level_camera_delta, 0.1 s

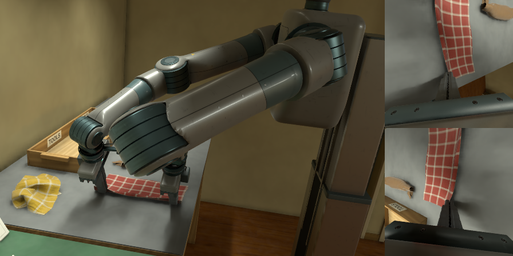R -224 582 994, 6 89 46, -12 47 -88, 2. L 2 582 962, 6 88 46, 12 -47 88, 2. Base. Camera 604, 3 34 94, 99 -10 0

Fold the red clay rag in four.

R500500501500500500498 L501500502500500500498 B500500500
